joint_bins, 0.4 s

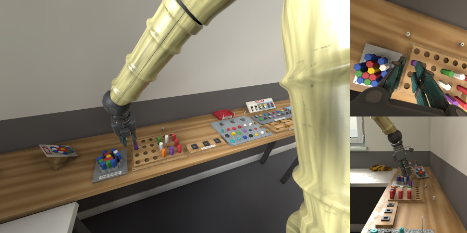R joints 153 0 40 116 -46 -35 64, 623 103 103, 30 4 -95, 14 -99 0, 26. Torso joints 461. Camera 138 -17 511, 83 -16 -53, -19 -98 0

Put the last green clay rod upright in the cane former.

124 150 109 131 117 129 109 60 128
